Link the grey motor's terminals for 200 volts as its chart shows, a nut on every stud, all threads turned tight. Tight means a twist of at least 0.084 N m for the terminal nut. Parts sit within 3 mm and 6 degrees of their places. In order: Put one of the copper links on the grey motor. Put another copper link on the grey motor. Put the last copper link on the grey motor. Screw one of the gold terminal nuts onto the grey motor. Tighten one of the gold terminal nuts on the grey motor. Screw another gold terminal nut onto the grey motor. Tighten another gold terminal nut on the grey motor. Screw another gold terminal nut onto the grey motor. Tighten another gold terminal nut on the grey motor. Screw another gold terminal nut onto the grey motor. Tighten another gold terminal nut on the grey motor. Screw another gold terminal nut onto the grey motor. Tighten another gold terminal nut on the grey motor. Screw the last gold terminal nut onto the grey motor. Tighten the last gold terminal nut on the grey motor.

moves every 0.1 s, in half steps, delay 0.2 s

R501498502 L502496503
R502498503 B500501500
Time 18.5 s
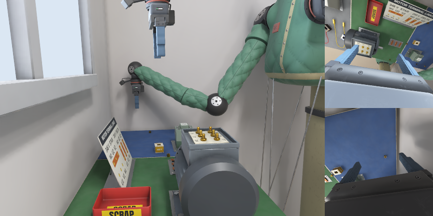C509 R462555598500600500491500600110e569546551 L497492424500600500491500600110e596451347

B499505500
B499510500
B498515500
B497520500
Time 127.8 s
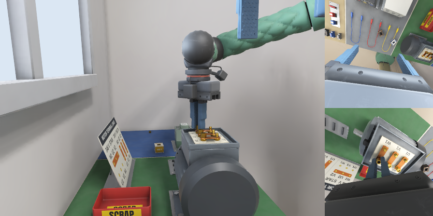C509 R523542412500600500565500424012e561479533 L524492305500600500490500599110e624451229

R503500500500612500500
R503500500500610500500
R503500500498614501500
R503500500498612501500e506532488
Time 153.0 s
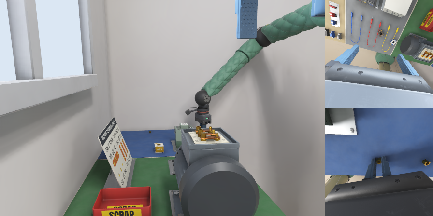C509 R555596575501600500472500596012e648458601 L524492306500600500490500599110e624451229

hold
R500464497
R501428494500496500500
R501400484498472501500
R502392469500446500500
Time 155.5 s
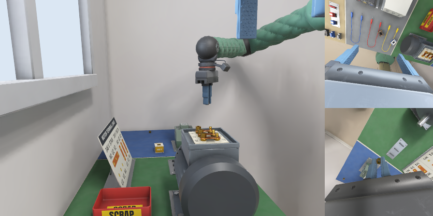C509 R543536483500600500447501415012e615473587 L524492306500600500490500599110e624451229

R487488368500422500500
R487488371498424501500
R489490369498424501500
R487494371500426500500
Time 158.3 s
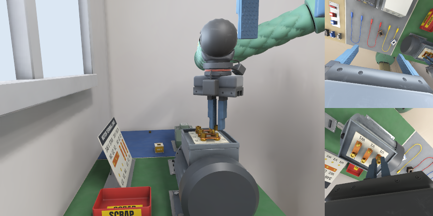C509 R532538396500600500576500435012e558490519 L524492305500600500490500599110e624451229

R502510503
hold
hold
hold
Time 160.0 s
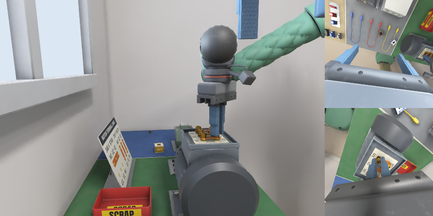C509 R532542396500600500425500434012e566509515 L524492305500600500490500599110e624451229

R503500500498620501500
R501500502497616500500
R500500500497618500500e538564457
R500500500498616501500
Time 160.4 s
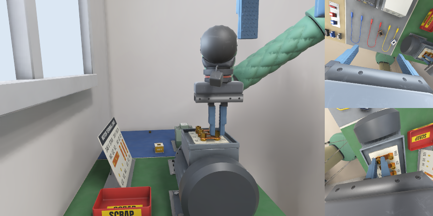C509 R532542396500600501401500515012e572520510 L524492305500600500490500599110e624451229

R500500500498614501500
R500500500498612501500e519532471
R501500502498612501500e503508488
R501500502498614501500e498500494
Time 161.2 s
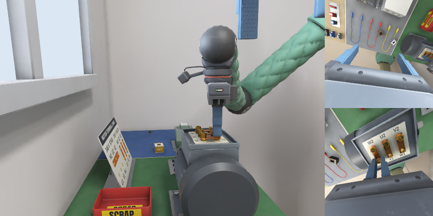C509 R532542396500600500526500597012e581534502 L524492305500600500490500599110e624451229

R501500502498612501500e496498495
R501500502500594500510e498498494
R501500502500552500508
hold
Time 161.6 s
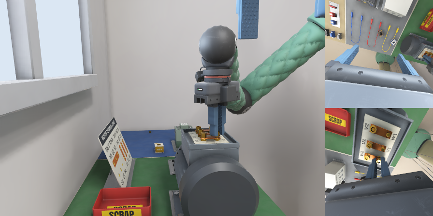C509 R532542396500600500588500547012e581535502 L524492305500600500490500599110e624451229

hold
R501498502498482501500
R502496503498438501500e471462521
R502496503501402502500
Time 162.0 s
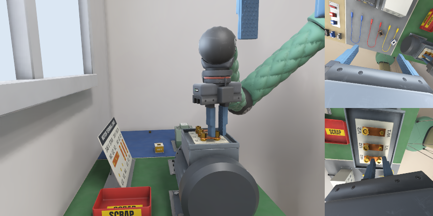C509 R532542395501600500593499536020e582535501 L524492305500600500490500599110e624451229

R501496504500386500500
R502496503499382498500
R501496502500384500500
R503496500500384500500e464442519
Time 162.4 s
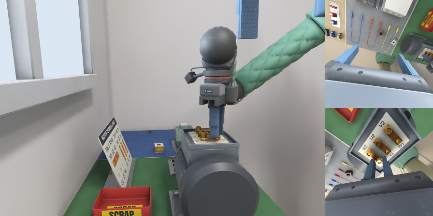C509 R532542396500600500547500588020e575525508 L524492305500600500490500599110e624451229

R501498502500384500500
R501496502499382498500
R504498502499382498500
R502496503500384500500
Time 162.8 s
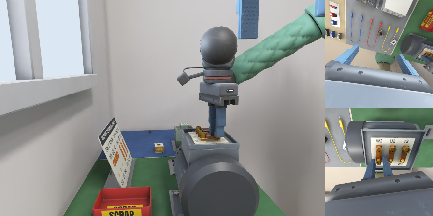C509 R532542395500600500462499592020e568513514 L524492305500600500490500599110e624451229

R502496503500384500500
R503496500500386500500e475454503
R501498502500388500500
R501498502500388500500
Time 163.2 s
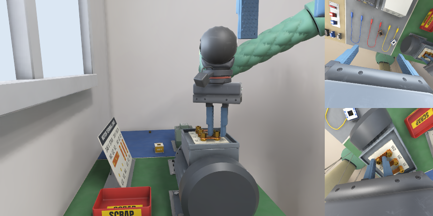C509 R532542396500600500405500530020e563503517 L524492305500600500490500599110e624451229

R502498503500388500500
R502496503500388500500
R502496503500388500500
R501496502500390500500
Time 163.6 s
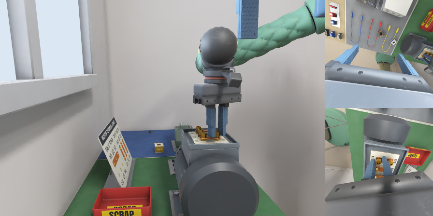C509 R532542396500600500414500449020e560494519 L524492305500600500490500599110e624451229

R503498500500390500500e484464495
R501498502500390500500
R502496503500390500500
R502498503500390500500
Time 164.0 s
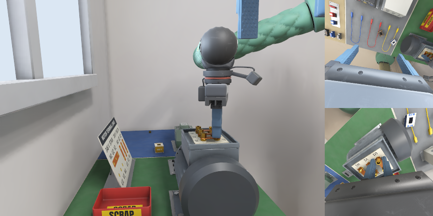C509 R532542395500600500480500402020e557486520 L524492305500600500490500599110e624451229

R502496503500388500500
R502498503500390500480
R501496502500422500500
R501498502500466500500
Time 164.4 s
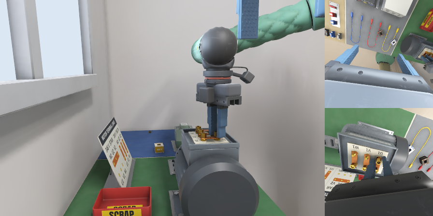C509 R532542396500600500558500418020e554479520 L524492305500600500490500599110e624451229

R501496502
hold
R501496502500500500500
hold
hold
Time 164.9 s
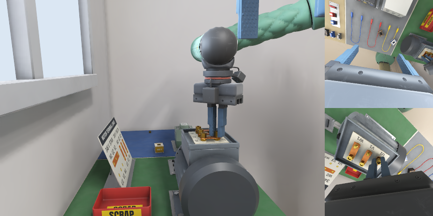C509 R532542396500600500576500436012e554476520 L524492305500600500490500599110e624451229

R501496502500546500500
R501496502500592500500e504524492
R501496502500612500500
R501496502498612501500
R501496502498614501500
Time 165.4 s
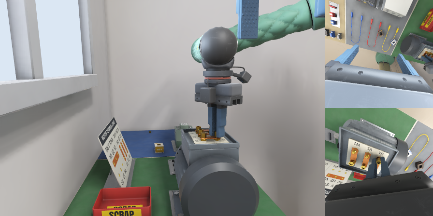C509 R532542396500600500552500414012e554479520 L524492305500600500490500599110e624451229

R503496500500614500500
R503496500498612501500e508534491
R503496500498612501500
R503496500498614501500
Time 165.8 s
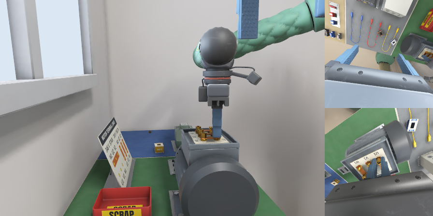C509 R532543396500600501472501404012e557486520 L524492305500600500490500599110e624451229

R503496500498610501500
R502496499498610501500
R502496499498610501500e511538485
R502496499498612501500
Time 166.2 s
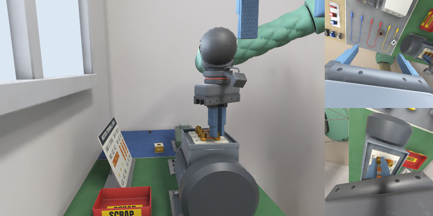C509 R532543396500600500410500457012e560494519 L524492305500600500490500599110e624451229

R500496500498614501500
R500496500498618501500
R500496500498618501500
R500496500498618501500e521546477
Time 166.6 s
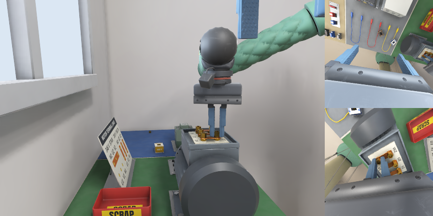C509 R532543396500600501407500538012e563502517 L524492305500600500490500599110e624451229

R500496500498616501500
R500494500498616501500
R500494500498614501500
R500494500498618501500
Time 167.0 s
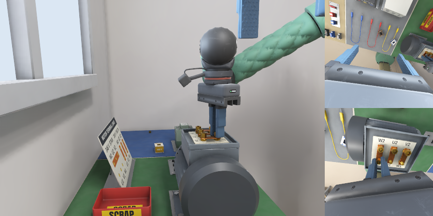C509 R532543396500600500471500596012e568513514 L524492305500600500490500599110e624451229

R500494500498618501500e526552464
R500494500498618501500
R500494500500616503500
R501494502500594500510
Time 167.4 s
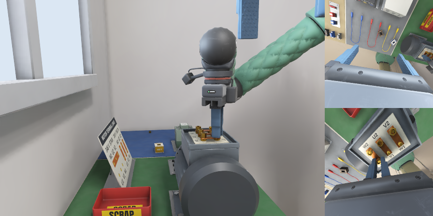C509 R532543396501600500554500584012e575525509 L524492305500600500490500599110e624451229

R501494502500548500508
hold
hold
R501498502498478501500
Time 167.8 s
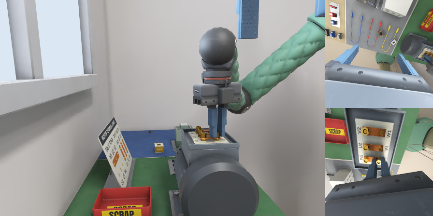C509 R532543396500600500594500534018e581534502 L524492305500600500490500599110e624451229

R501498502498432501500e471460521
R502498503500398500500
R502496503500384500500
R503496500500384500500
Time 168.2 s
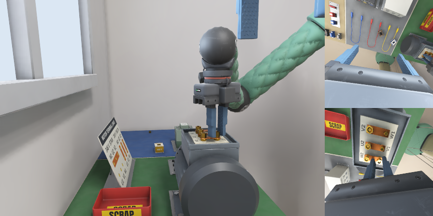C509 R532542395500600500584500554020e579531505 L524492305500600500490500599110e624451229

R501496502500382500500
R502496503499382498500e464440519
R502496503500384500500
R502496503500386500500
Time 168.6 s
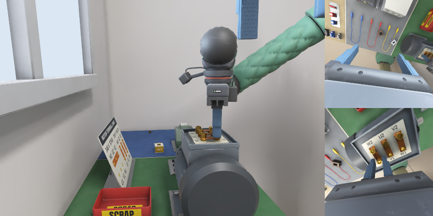C509 R532542395499600500513500599020e571518511 L524492305500600500490500599110e624451229

R502498503502384499500
R501496502500384500500
R503496500500384500500
R501496502500382500500
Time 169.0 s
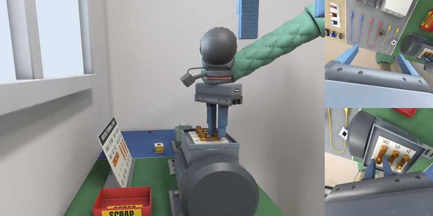C509 R532542396500600500432500574020e565507516 L524492305500600500490500599110e624451229

R501498502500388500500
R502498503500390500500e478456501
R502496503500388500500
R502494503500390500500
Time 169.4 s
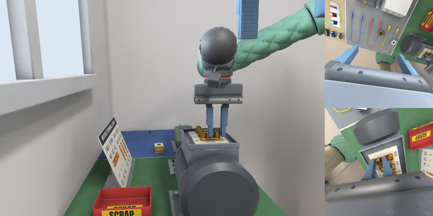C509 R532543395500600500400500497020e561498518 L524492305500600500490500599110e624451229

R504496502500388500500
R503498500500390500500
R501498502500390500500
R501496502500390500500
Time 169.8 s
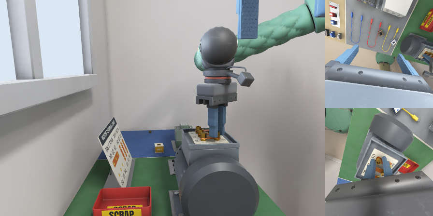C509 R532542396500600500436500424020e558489520 L524492305500600500490500599110e624451229

R502496503500390500500
R502498503500392500500
R502496503500388500500
R502496503500390500480e486468488
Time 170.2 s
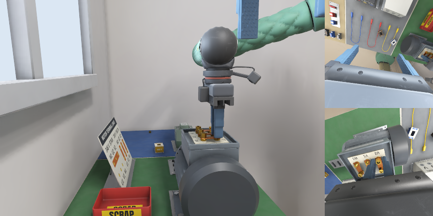C509 R532542395500600500512500401020e555482520 L524492305500600500490500599110e624451229

R501496502500428500500
R501496502500470500500
hold
hold
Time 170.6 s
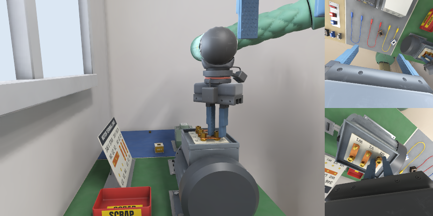C509 R532542396500600500575500434014e553475520 L524492305500600500490500599110e624451229

hold
R502498503500546500500
R502498503500592500500
R502498503500608500500
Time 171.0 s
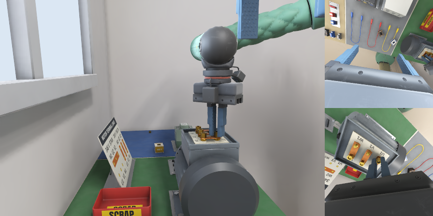C509 R532542395500600500576500435012e553475520 L524492305500600500490500599110e624451229

R504498502500610500500
R504498502498612501500e507532490
R503498500498612501500
R503498500500610500500
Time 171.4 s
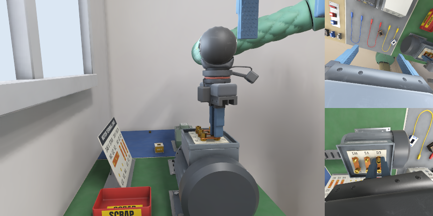C509 R532542396500600500513500401012e555482520 L524492305500600500490500599110e624451229

R503498500499612498500
R503498500500612500500
R503498500498610501500
R502498499498612501500e511538487
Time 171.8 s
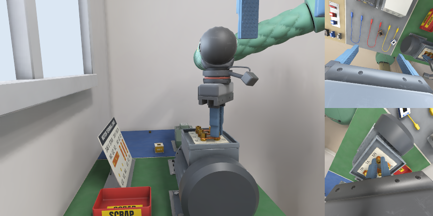C509 R532542396500600500435500424012e558489520 L524492305500600500490500599110e624451229

R502498499498614501500
R502498499498612501500
R502498499498612501500
R500498497498618501500
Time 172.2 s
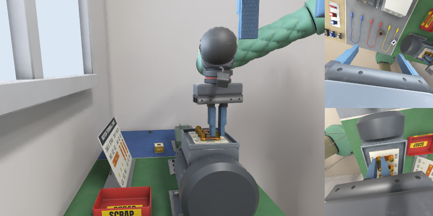C509 R532542396500600501400500498012e561497518 L524492305500600500490500599110e624451229

R500498497498620501500
R499498498498616501500e519546479
R499498498498616501500
R499498498498618501500
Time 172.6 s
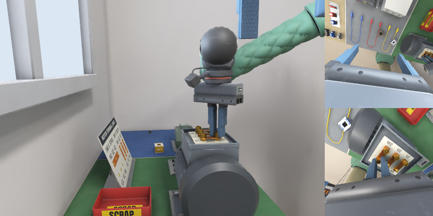C509 R532542396500600501433499574012e565507516 L524492305500600500490500599110e624451229

R497496500498618501500
R498496501500618503500e526552471
R498496501500618503500
R498496501500618503500
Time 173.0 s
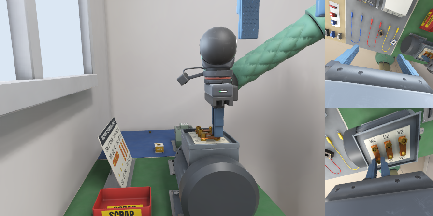C509 R532542396501600501513499599012e571518512 L524492305500600500490500599110e624451229

R498496501500616503500
R500496503498594501510e527544463
R500496503498550501508
hold
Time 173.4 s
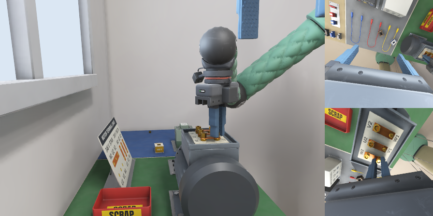C509 R532542395500600501584499554012e578530505 L524492305500600500490500599110e624451229

hold
R503498500500478500500
R503498500500436500500
R501496502500402500500
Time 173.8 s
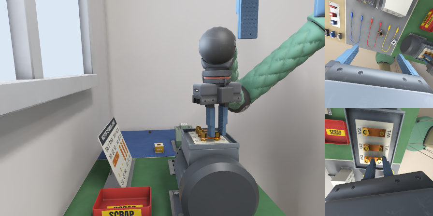C509 R532542396500600500594500534020e580533503 L524492306500600500490500599110e624451229

R502496503498390501500e460440530
R501496502498388501500
R502496503500388500500
R501496502500390500500
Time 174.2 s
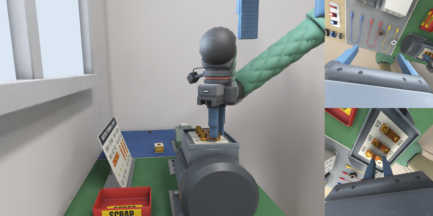C509 R532542395500600500556500583020e574524509 L524492305500600500490500599110e624451229

R501496502500390500500
R501496502500388500500
R502498503499388498500e472448509
R502498503500388497500
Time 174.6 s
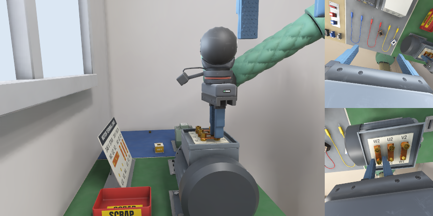C509 R532542396499600500476500597020e568513514 L524492305500600500490500599110e624451229

R502496503500388500500
R504496502500390500500
R501496502500388500500
R501496502500390500500
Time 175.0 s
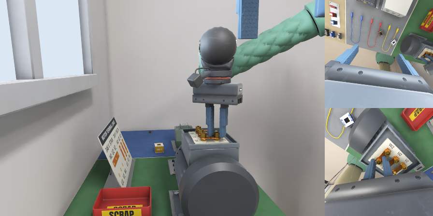C509 R532543396500600500412500548020e563502517 L524492305500600500490500599110e624451229

R502496503500388500500
R502496503500388500500e482458499
R503498500500386500500
R503496500500388500500
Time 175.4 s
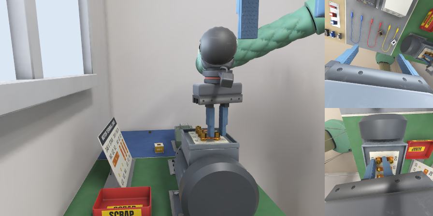C509 R532542396500600500406500467020e559494519 L524492305500600500490500599110e624451229

R502498503500390500500
R502496503499408498480
R502496503499454498500
R502498503500486500500
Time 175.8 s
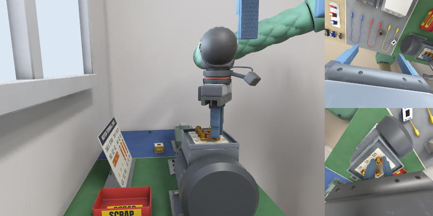C509 R532543396500600500462500407020e556485520 L524492305500600500490500599110e624451229

R501498502
hold
hold
R501498502498548501500
R501498502498594501500
